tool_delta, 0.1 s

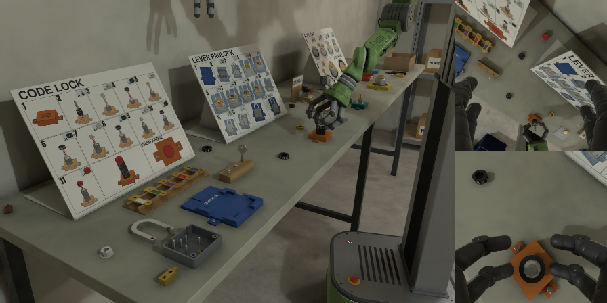R 290 403 1215, -58 79 -19, -32 0 95, 41, tips 18 -28 130, 18 29 131, -18 28 131, -18 -28 130. L -68 52 1162, -1 100 0, -8 0 100, 126, tips 18 74 147, 18 -74 147, -18 -74 147, -18 74 147. Base. Camera 455, 0 38 92, 100 0 0

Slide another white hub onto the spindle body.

R514501482500500500494t500502500i500498500m500498500r500502500 L500500500 B500500500
